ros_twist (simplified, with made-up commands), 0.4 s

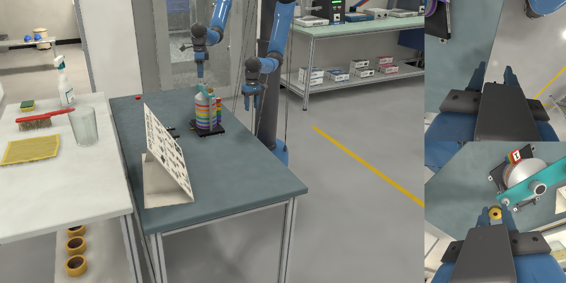R 623 51 263, 0 0 -100, 77 64 0, 28. L 539 319 121, 0 0 -100, -91 40 1, 44. Base. Camera 1893 1248 822, -66 -58 -48, -65 76 -2

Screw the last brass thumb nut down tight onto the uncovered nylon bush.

right_twist: {linear: {x: 0.047, y: 0.035, z: 0.000}, angular: {x: 0.00, y: 0.00, z: 0.48}}
right_gripper: {position: 0.022}
left_twist: {linear: {x: 0.000, y: 0.000, z: 0.000}, angular: {x: 0.00, y: 0.00, z: 0.00}}
left_gripper: {position: 0.044}
cmd_vel: {linear: {x: 0.000, y: 0.000}, angular: {z: 0.000}}
